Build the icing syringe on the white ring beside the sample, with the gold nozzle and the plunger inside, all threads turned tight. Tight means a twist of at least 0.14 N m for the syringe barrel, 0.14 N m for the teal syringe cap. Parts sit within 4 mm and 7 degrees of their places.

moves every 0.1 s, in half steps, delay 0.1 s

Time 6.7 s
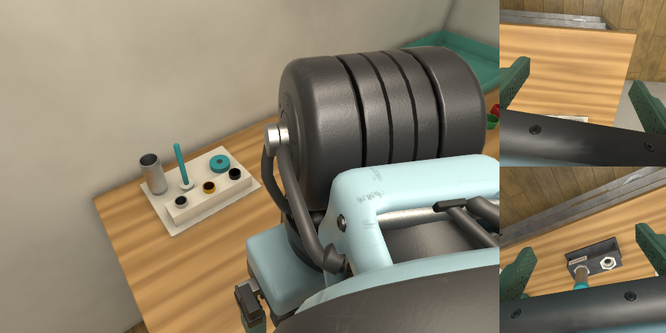C546 R605564315501600500409501459110e672545316 L513580279501600500409501458110e527544205

hold
B501501498
B502505491
B504509482
B506514472
B509519463
B511523456
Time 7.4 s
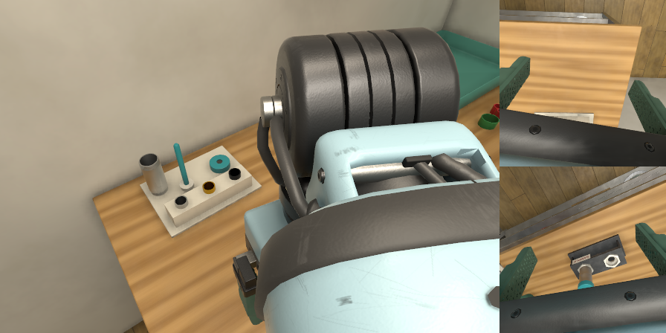C546 R607563318501600500407501464110e674545314 L512579288500600501407501464110e520544215

B512526449
B514529442
B516531437
B517534432
B518535429
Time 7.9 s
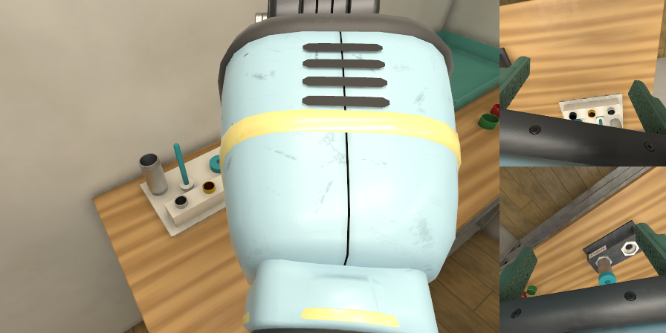C546 R612564327501600500401501487110e677545308 L514579320501600500401501486110e505544246

B518536427
B519537426
B519537426
B519536427
B517534431
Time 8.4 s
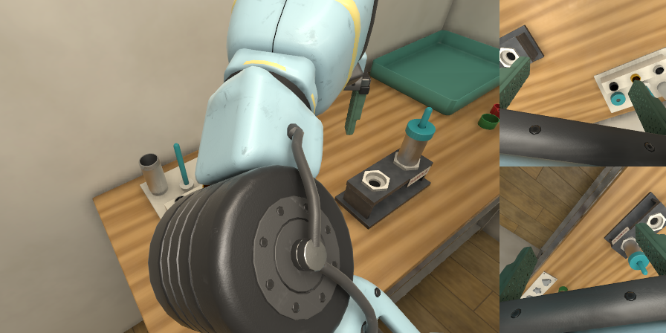C546 R621563335501600500401501512110e679545300 L523580353501600500401501511110e497544287

B516532435
B515530440
B513528445
B511524452
B510520460
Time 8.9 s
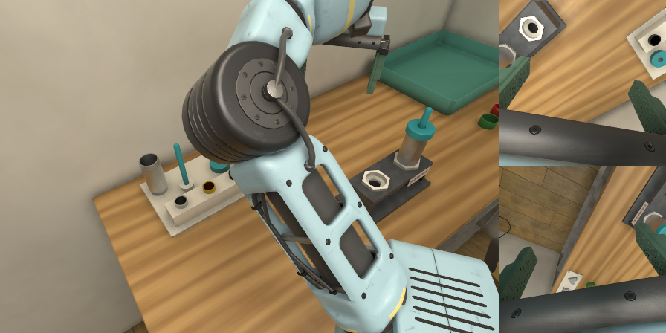C546 R631564341501600500407501536110e679545294 L541580382501600500406501535110e498544320

B508516469
B505512477
B503507485
hold
hold
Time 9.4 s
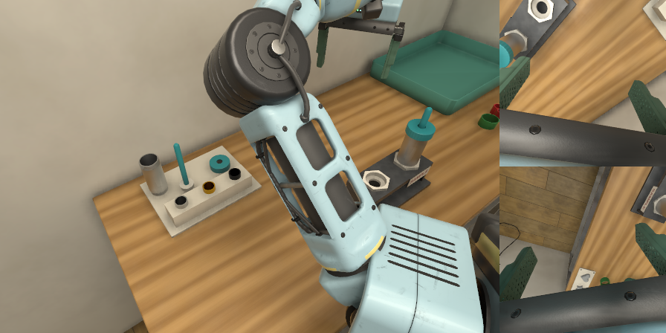C546 R634564342501600500410501543110e679545291 L548580390501600500409501542110e501544332

hold
hold
hold
hold
hold
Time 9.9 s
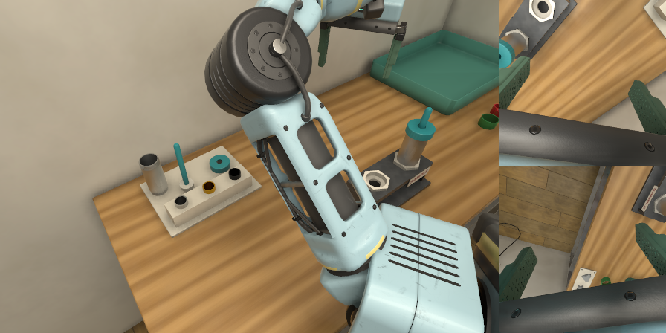C546 R635564342501600500410501543110e679545291 L548580390501600500409501542110e501544331

L474516496500508500460
L446534492500516500460
L423548489500522500460
L413554487500528500460
L409558484500530502473e427564478
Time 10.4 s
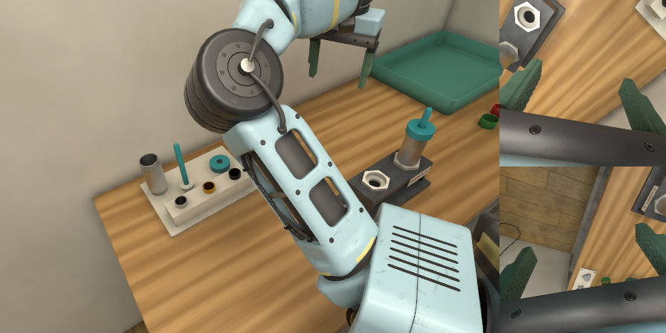C546 R635564342501600500410501543110e679545291 L533589387501600500417501556064e487554329

L409558486500530502500e438552464
L409558486500530502500e448540456
L409560486498532500500e453534451
L409560484498532500500e458534450
L409560484500530502500e466528450
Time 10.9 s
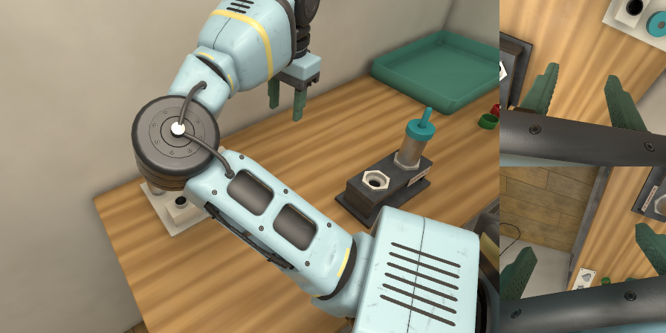C546 R635563342501600500410501543110e679545291 L512603384501600500435501576052e472566318

L409562484500530502500e470528450
L411560485500530502500e473528455
L411562485500530502500e478524458
L411564487500530502500e484516460
L413566485500530502500
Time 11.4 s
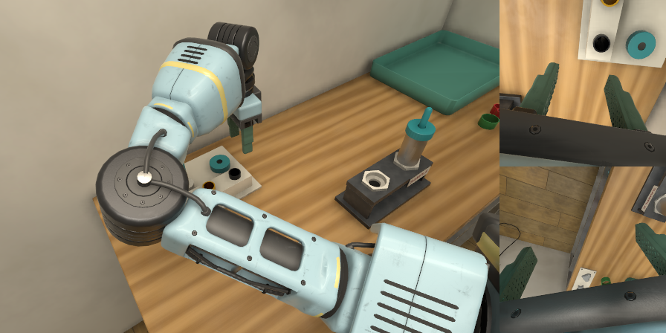C546 R635564342501600500410501543110e679545291 L485622380500600500461500592052e465573306

L419566486500530500500
L435560490500526500500
L457548493500520502500
L479528495500510502500
hold
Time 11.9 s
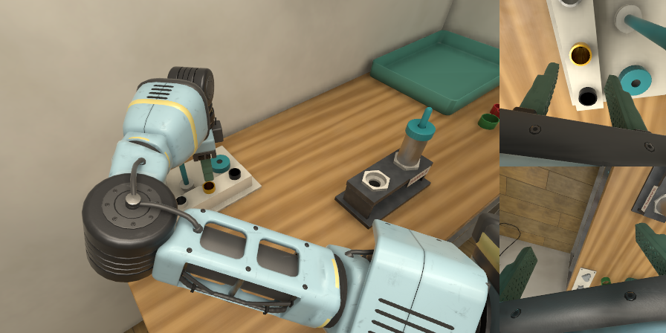C546 R635564342501600500410501543110e679545291 L471635378500600500481500598052e464576301

hold
hold
L504520499
L507540495
L507550497
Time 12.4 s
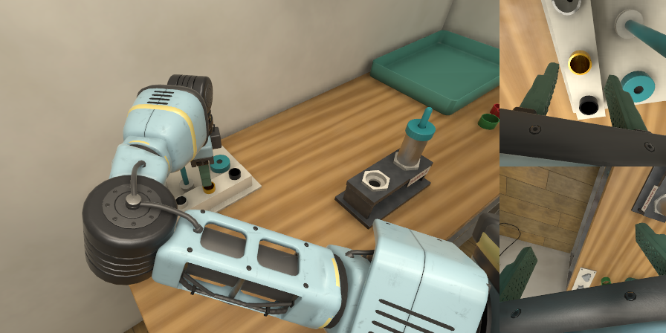C546 R635564342501600500410501543110e679545291 L471640377500600500481500598052e463576301

L502544498
L500536500
L500524500
hold
hold
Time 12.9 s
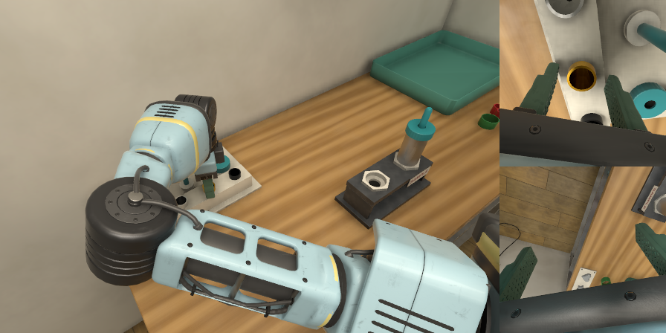C546 R635564342501600500410501543110e679545291 L472648377500600500481500598052e463578302

L500500500500500500468
hold
hold
hold
hold
